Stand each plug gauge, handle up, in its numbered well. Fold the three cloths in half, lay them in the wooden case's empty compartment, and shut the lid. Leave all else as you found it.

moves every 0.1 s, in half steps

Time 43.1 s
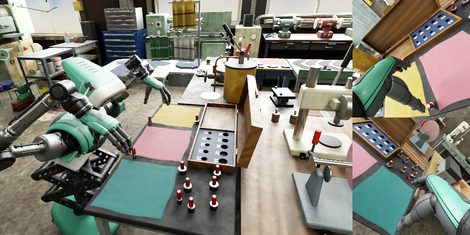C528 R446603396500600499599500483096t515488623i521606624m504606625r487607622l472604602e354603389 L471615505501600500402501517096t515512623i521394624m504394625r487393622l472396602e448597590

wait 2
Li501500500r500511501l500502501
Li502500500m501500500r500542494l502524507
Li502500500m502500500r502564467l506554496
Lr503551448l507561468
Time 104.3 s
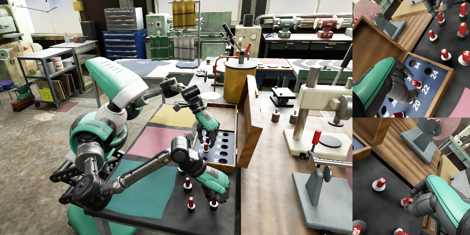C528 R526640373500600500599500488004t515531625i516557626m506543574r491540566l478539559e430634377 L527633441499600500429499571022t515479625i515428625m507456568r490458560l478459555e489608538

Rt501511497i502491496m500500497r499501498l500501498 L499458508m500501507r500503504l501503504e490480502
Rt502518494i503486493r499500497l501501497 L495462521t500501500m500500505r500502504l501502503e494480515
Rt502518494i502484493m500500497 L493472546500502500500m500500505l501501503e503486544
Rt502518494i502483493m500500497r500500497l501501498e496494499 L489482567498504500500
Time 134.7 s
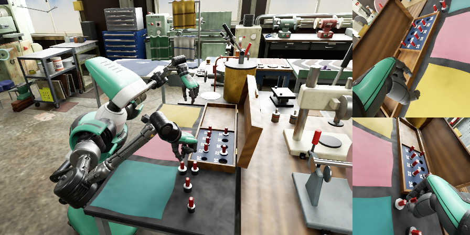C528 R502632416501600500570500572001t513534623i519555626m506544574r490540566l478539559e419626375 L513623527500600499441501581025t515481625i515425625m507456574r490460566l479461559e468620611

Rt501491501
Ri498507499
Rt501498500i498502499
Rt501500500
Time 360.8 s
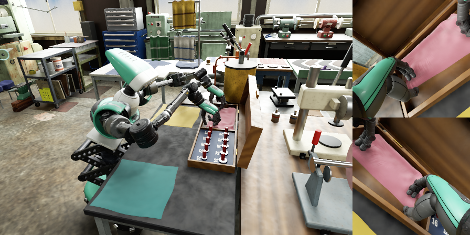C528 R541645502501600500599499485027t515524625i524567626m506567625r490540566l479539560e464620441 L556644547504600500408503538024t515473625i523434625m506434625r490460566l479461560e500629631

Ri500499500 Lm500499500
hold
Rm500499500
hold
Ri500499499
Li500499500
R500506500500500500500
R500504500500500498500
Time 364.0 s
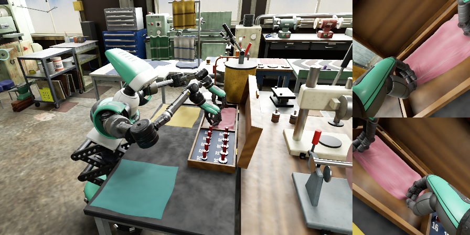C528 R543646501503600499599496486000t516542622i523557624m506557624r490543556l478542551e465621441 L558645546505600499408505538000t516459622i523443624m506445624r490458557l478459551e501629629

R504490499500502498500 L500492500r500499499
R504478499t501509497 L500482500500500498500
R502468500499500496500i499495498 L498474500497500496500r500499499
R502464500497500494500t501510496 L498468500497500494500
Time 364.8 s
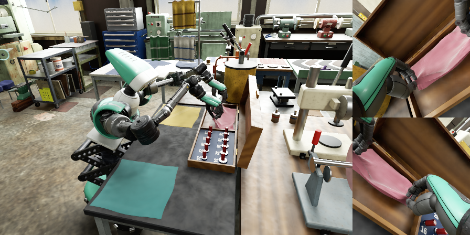C528 R546635501510599497598489485000t516542622i523558624m506556625r490543556l478542551e465617443 L559634546511599497408511538000t516459622i524443624m506445624r490457556l478458551e501626628

R504478497499500494500 L502476500
R504484499 L502484500497500496500
R502492500498500498500 L502492500
R500498500
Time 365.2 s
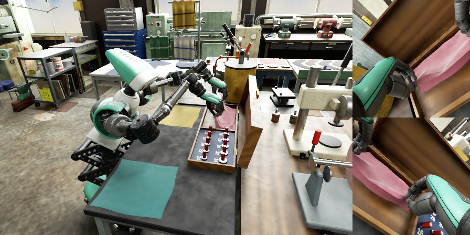C528 R546632500513599496598487485000t516542622i523558624m506556625r490543556l478542551e465616443 L560631546513599496409514538000t516459622i524443624m506445624r490457556l478458551e501625628

R500500500500500498500
hold
L498498500
R500498500 L500498500
R502494498 L502494500
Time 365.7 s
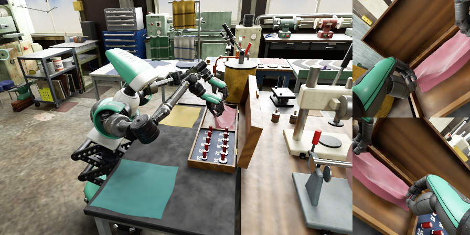C528 R547632500514599496598486485000t516542622i523558624m506556625r490543556l478542551e465616443 L560631546513599496409514538000t516459622i524443624m506445624r490457556l478458551e501625628

R504488497 L504488497
R507482495500500498500e496488501 L506482497500500498500
R509476494 L507476495499500496500
R509470492499500496500 L507468495499500496500
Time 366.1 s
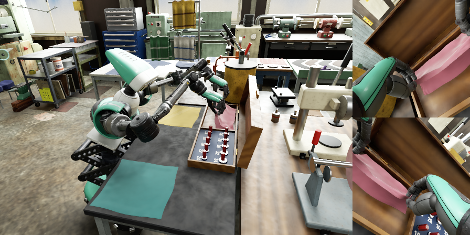C528 R548628499514599496598485485000t516542622i523558624m506556625r490543556l478542551e465614444 L561628545515599496409515538000t516459622i524443624m506445624r490457556l478458551e501623626

R509466492499500494500 L507464495499500496500
R509460492499500494500 L507460495499500494500e498476490
R505456493499500494500 L505454495499500492500
R501452494497500494500 L501452496499500494500
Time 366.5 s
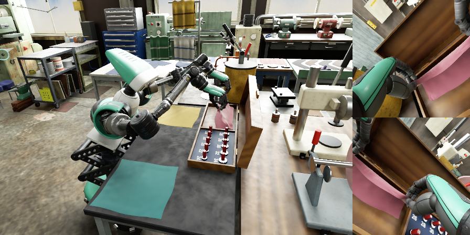C528 R550620497518598495597481485000t516543622i523558624m506556625r490543556l478542551e465612445 L563619544518598495409519538000t516459622i524443624m506445624r490457556l478458551e501619624

R497454496497500494500 L496452499499500494500
R494454499499500494500 L492454499499500492500
R488452500499500492500 L486454502497500492500
R482452501499500492500 L480452501497500494500
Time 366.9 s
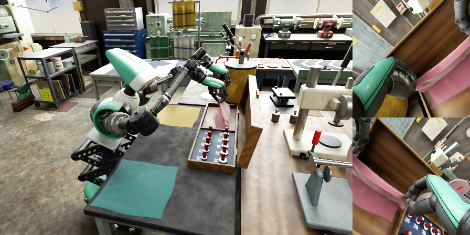C528 R549610497523597494596477486000t516543622i523558624m506556625r490543556l478542551e465608446 L562609544523597494410524538000t516459622i524443624m506445624r490457556l478458551e501615622

R478452504497500494500e488474504 L476452504499500494500
R476454502497500494500 L472454505499500494500
R474456504499500494500 L472456505499500494500
R474458504499500494500 L474458504499500494500
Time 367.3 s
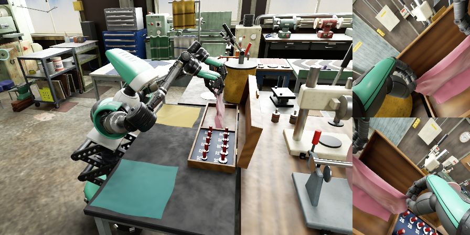C528 R544600498527596493595472486000t516543622i523558624m506556625r490543556l478542551e462604447 L556600545527596493412528537000t516458622i524443624m506445624r490457556l478458551e499611623

R474460504499500494500 L474460504499500494500e489476506
R474464504 L474462504497500496500
R475468506497500496500 L474466504497500496500
R479474506497500496500 L476474504
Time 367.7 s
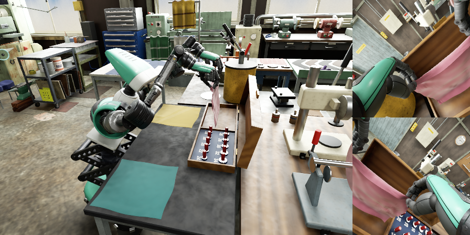C528 R539593499530595492594469486000t516543622i523558624m506556625r490543556l478542551e460601447 L551592545531595492413532537000t516458622i524443624m506445624r490457556l478458551e497607624

R483476505 L481478505499500496500
R484482503500500498500 L485482505
R486486502 L487486504
R490490502500500498500 L490490502
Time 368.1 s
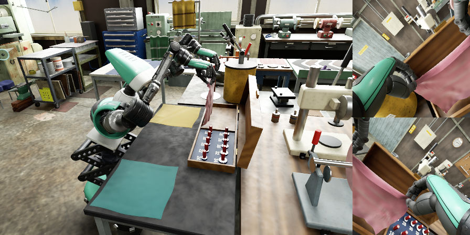C528 R536589499532594491593467487000t516543622i523558624m506556625r490543556l478542551e459599447 L548588547532594491413533537000t516458622i524443624m506445624r490457556l478458551e496605624

R494492501 L494494501
hold
hold
hold
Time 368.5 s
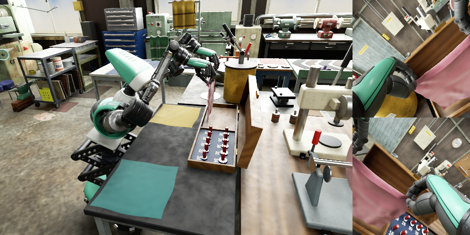C528 R535588499533594491593466487000t516543622i523558624m506556625r490543556l478542551e459599447 L547587547532594491413533537000t516458622i524443624m506445624r490457556l478458551e496605624

hold
L500498498500500498500
hold
L498500500
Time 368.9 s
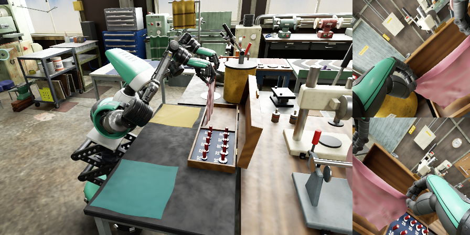C528 R535588499533594491593466487000t516543622i523558624m506556625r490543556l478542551e459599447 L547587546533594491413534537000t516458622i524443624m506445624r490457556l478458551e496605624

hold
hold
hold
hold
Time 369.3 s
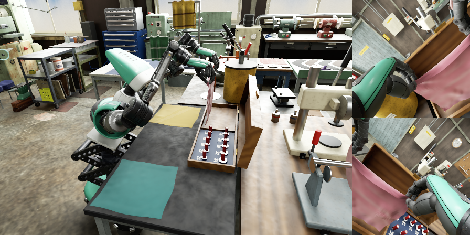C528 R535588499533594491593466487000t516543622i523558624m506556625r490543556l478542551e459599447 L547587547533594491413534537000t516458622i524443624m506445624r490457556l478458551e496605624

hold
hold
hold
hold
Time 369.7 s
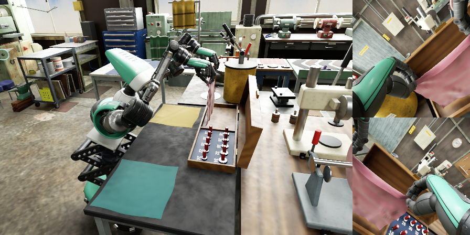C528 R535588499533594491593466487000t516543622i523558624m506556625r490543556l478542551e459599447 L547587547533594491413534537000t516458622i524443624m506445624r490457556l478458551e496605624

hold
hold
hold
hold
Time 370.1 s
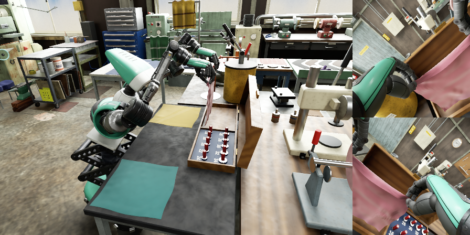C528 R535588499533594491593466487000t516543622i523558624m506556625r490543556l478542551e459599447 L547587547533594491413534537000t516458622i524443624m506445624r490457556l478458551e496605624

hold
hold
hold
hold
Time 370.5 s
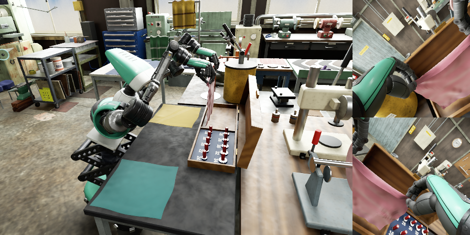C528 R535588499533594491593466487000t516543622i523558624m506556625r490543556l478542551e459599447 L547587547533594491413534537000t516458622i524443624m506445624r490457556l478458551e496605624

hold
R496502503 L496502501
R493506505 L492504503
R491510506 L493508505
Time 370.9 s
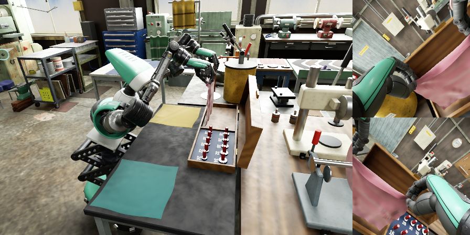C528 R535589500533594491593466487000t516543622i523558624m506556625r490543556l478542551e459599447 L546588547533594491413534537000t516458622i524443624m506445624r490457556l478458551e496606625

R493512505 L494510503
R500514502 L500514500
R510516496 L508516499
R517520495500500502500 L519520495500502502500
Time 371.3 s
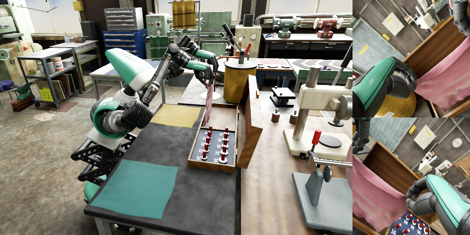C528 R535592500533594491593466487000t516543622i523558624m506556625r490543556l478542551e459601446 L546591547533594491413534537000t516458622i524443624m506445624r490457556l478458551e497607626

R525522494 L527522493
R529524493 L529524491
R529524491e504506499 L529526491
R531524491 L531526491
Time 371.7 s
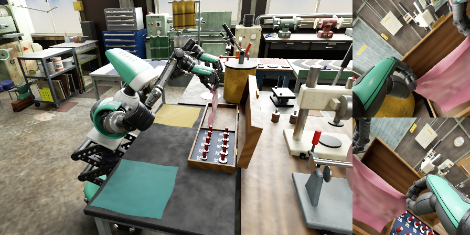C528 R541597499532594491594467487000t516543622i523558624m506556625r490543556l478542551e461603446 L553596545532594491413533538000t516458622i524443624m506445624r490457556l478458551e498610625

R531524491 L531526491
R533528491500500498500 L533524491500500498500
R533526491 L533524492
R533524491 L533526491e504510497
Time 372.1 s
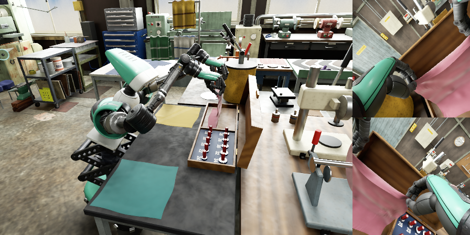C528 R548603496532594491593467487000t516543622i523558624m506556625r490543556l478542551e462606446 L560601543533594491414534538000t516458622i524443624m506445624r490457556l478458551e500613623

R531526491500500498500 L531526491500500498500
R531528491499500496500 L531526491497500496500
R529528491499500496500 L531528491497500494500
R529528491499500494500 L529528493499500494500
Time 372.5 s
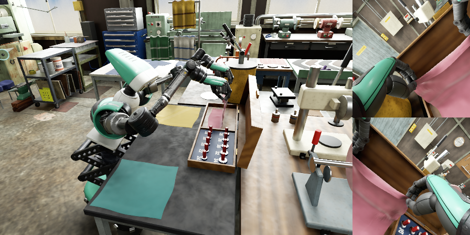C528 R555609494534594490593465487000t516543622i523558624m506556625r490543556l478542551e464609445 L567608541534593490414536537000t516458622i524443624m506445624r490457556l478458551e501616623

R529528491499500494500 L529528493499500494500
R529530491499500494500 L529530491499500494500
R529530493499500494500e501510496 L529530491499500494500
R527530493499500494500 L527532491497500494500
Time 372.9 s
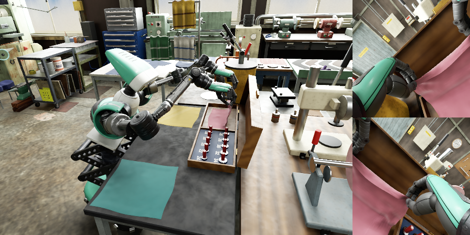C528 R561615493538592490591461487000t516543622i523558624m506556625r490543556l478542551e465613445 L574614539538592489416539537000t516458622i524443624m506445624r490457556l478458551e502620622

R525528492499500492500 L525530494497500494500
R523528492497500492500 L524528496499498494500
R521526494497500494500 L521526494499500492500
R517524495499500494500 L517524495499500492500
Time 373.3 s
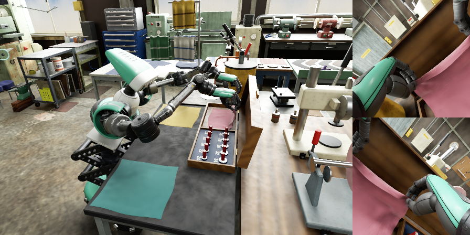C528 R567621491542590488589457488000t516543622i523558624m506556625r490543556l478542551e466616444 L579620538542590488418543536000t516458622i524443624m506445624r490457556l478458551e503624622

R515522495499500494500 L515520495497500494500
R513518496499500494500 L513518496497500494500
R512516496499500496500 L512516496
R508514499499500496500 L510512498499500496500
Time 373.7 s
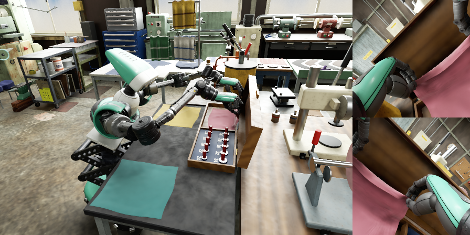C528 R570625490545588487588454488000t516543622i523558624m506556625r490543556l478542551e466619444 L582624537545588487419547535000t516458622i524443624m506445624r490457556l478458551e503627622

R506510499 L508510497e500500500
R504506499500500498500 L504508499500500498500
R504504499500500498500 L502504500500500498500
hold
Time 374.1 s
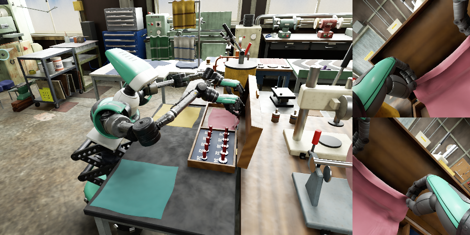C528 R572627490547588487587452488000t516543622i523558624m506556625r490543556l478542551e466620443 L584626536547587487420548535000t516458622i524443624m506445624r490457556l478458551e503627622

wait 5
R498498500
hold
hold
hold
R496498501 L496498503
R492498501 L492498503
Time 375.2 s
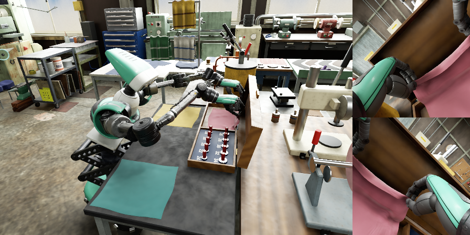C528 R571627490547587487587452488000t516543622i523558624m506556625r490543556l478542551e466620443 L584626536547587486420549535000t516458622i524443624m506445624r490457556l478458551e503627622

R488498502 L488500504500500502500
R484498503500500502500 L483500505
R478500504 L479500506500498502500
R472500505500500502500 L475502508501498504500
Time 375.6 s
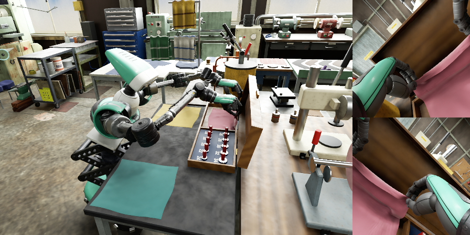C528 R568627490546588487587453488000t516543622i523558624m506556625r490543556l478542551e465620442 L580626537546588487419548535000t516458622i524443624m506445624r490457556l478458551e503627624

R470500505501500504500 L471502509
R467502508e486490490 L467504509503500504500
R465504510501500504500 L465506510503500504500
R465506510501500504500 L465506508501500504500
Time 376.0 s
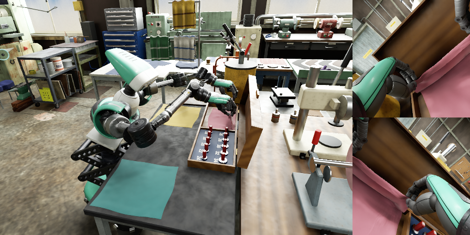C528 R561628492544589488588454488000t516543622i523558624m506556625r490543556l478542551e462619440 L574628539544589488418545535000t516458622i524443624m506445624r490457556l478458551e501628628

R467510509501500504500 L467508508501500504500
R469512509501500504500 L469510509501500504500e493496517
R469512509501500504500 L469512509501500504500
R469514509501500504500 L469514509501500504500
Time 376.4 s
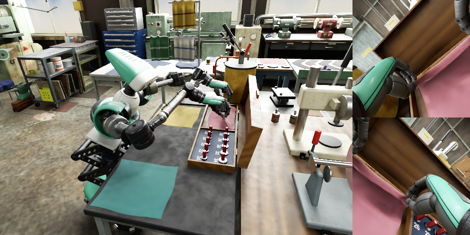C528 R554631494542590488589457488000t516543622i523558624m506556625r490543556l478542551e460619438 L567630541542590488417543535000t516458622i524443624m506445624r490457556l478458551e500628632

R471518507501500504500 L471518507501500504500
R473520507501500504500 L473520507503500504500
R475520508501500504500 L475520506
R477518508 L477518508500500502500
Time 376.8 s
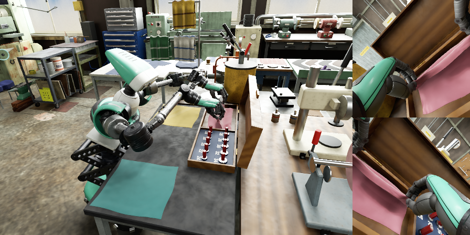C528 R549635496540591488590459487000t516543622i523558624m506556625r490543556l478542551e459621436 L561634543540591489416541536000t516458622i524443624m506445624r490457556l478458551e499630635

R479516506 L479518508
R483516505 L481516505500500502500
R487514504 L486514502
R488512504 L490510502
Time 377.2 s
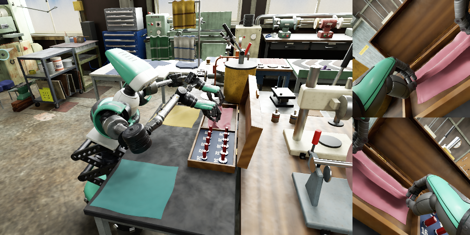C528 R545638497539591489590459487000t516543622i523558624m506556625r490543556l478542551e458622435 L557638544539591489416540536000t516458622i524443624m506445624r490457556l478458551e497632637

R492508501 L492508501
R494504501 L494504501
hold
hold
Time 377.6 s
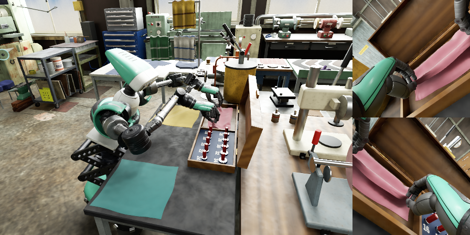C528 R544640497539591489591459487000t516543622i523558624m506556625r490543556l478542551e457623435 L556639544539591489416540536000t516458622i524443624m506445624r490457556l478458551e497632638

hold
R498500500500500502500 L498502502500502502500
R496502501503500506500 L496504503501502504500
R494504501503500508500e498492500 L494504503501500506500
R494506501503500508500 L494504501501500508500
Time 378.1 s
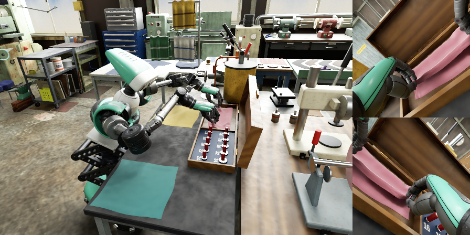C528 R543640497537592490592462487000t516543622i523558624m506556625r490543556l478542551e457622435 L556640545537592489415538537000t516458622i524443624m506445624r490457556l478458551e497632638

R494506501501500506500 L494504501
R496506501501500506500 L496504501503500504500t500490497
Rt500504498i500498499m500498498r500499502l500499501 Lt500496498i499501499m500501499r500501502l500501501
R498500500t499492501i500505501m500505500r500499504l501497503 L498500500500500502500t499507502i500495501m500494501r500502506l501502505
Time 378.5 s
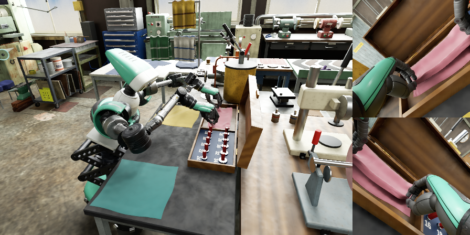C528 R542642497533594491593466486000t516542622i523558624m506557624r490542556l478542551e457622435 L555641545534594491414534537000t516458622i524443624m506444624r490457556l478458551e497632638

Rt499485502i500509501m500510500r500499506l501498507 Lt499515502i500491501m500489501r500503507l500501506
Rt499484502i500509501m500511501r500499505 Lt499516502i501491501m500489501r500501507l501502507
Rt499490502m500507501r500500502l500500504 Lt499510501m500493501
Rt500496501r500500502 Lr500499503
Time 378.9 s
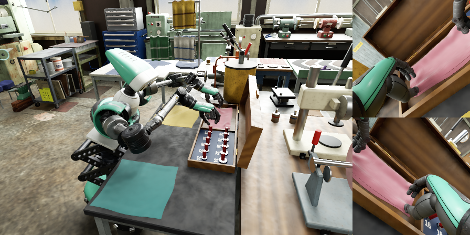C528 R542642497533594491593466486024t515527624i523567625m506567625r490541563l479539558e457622435 L554641545533594490414534537025t515473624i524433625m506433625r490460564l479461559e497632638

Rr500500502l500500502 Li500499500r500500502l500500501
R500498500
R498492500r500500502 L498492500
R498486500 L498486500
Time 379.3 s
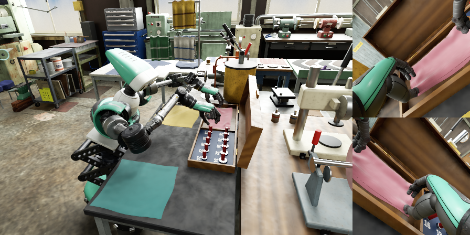C528 R542641497533594491593466486026t515526624i523567625m506568625r490541565l478539560e457622435 L554640545533594491414534537027t515474624i524433625m506432625r490460566l479461560e497632638

R496478501r500499501 L496478501e500484498
R492470503t500499500i500501500m500501500 L492472501t500501500i500499500m500499500
R487464504501500504500 L487464504501500504500
R481462505501500508500 L479460506501500508500
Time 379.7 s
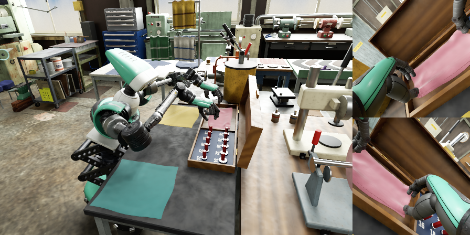C528 R540635498531595491594468486028t515526624i523568625m506569625r490540566l478539560e457620436 L552634546531595491413532537028t515475624i524432625m506432625r490460566l479461560e497629637

R471462509504500510500 L471460507504500510500
R465462510504500512500 L465464510504500512500
R461464510502500512500 L463464512504500512500
R461468510502500512500e497476507 L462468512504500512500e500488498
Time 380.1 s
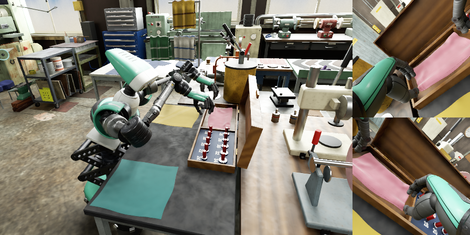C528 R532627500523597493596476486028t515525624i523568625m506569625r490540566l478539560e457616437 L545627548524597493411524538028t515475624i524432625m506431625r490460566l479461560e497624636

R461472510504500512500e495476505 L461470510504500513500e497476496
R461474510504500513500 L461474508502500514500e494474501
R461476510502500512500 L461476510502500512500
R463478510502500510500 L463480510504500510500
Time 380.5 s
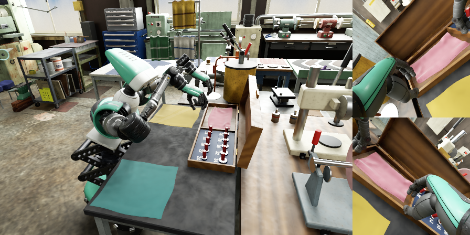C528 R525622502516599496598484485028t515525624i523568625m506569625r490540566l478539560e456611438 L537622550516599495409517538028t515475624i524432625m506431625r490460566l479461560e496620636

R469484509502500510500 L469484509503500508500
R475488506501500508500 L475488506501500508500
R483492505 L481492505501500506500
R488496504501500504500 L487494504
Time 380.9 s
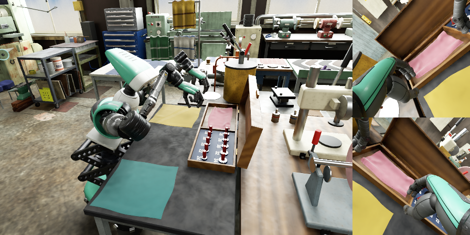C528 R519620504511599497598489485028t515525624i523568625m506569625r490540566l478539560e456610439 L531620552511599497408511539028t515475624i524432625m506431625r490460566l479461560e496618636

R494498503
R498498500
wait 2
B499500500
B491501500
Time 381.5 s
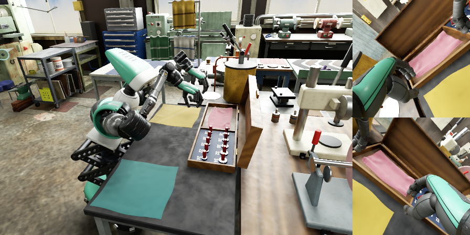C528 R518620504509600497598490485028t515525624i523568625m506569625r490540566l478539560e456609439 L530619552511599497408511539028t515475624i524432625m506431625r490460566l479461560e496618636

B477502500
L492496501500500500500 B462503500
B450504501
B444504501
